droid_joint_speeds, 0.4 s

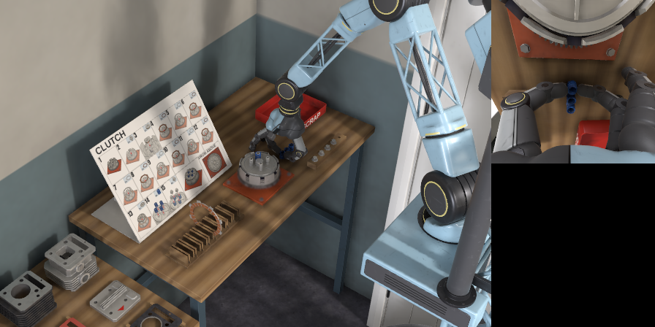R joints 26 36 19 115 -22 27 6, 663 -103 13, 8 1 -100, 100 4 8, 14, tips 0 -21 158, 30 94 176, 0 16 161, -30 95 176. Torso joints 487. Base. Camera -359 1367 1486, 48 -60 -65, -78 -63 1

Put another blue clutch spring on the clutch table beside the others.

[0.02, -0.03, 0.02, 0.00, 0.02, 0.04, -0.02, 0.85, 0.000, -0.016, 0.001, 0.000, 0.010, -0.005, 0.000, 0.017, -0.001, 0.000, 0.011, -0.005, 0.000, 0.000, 0.000, 0.000]
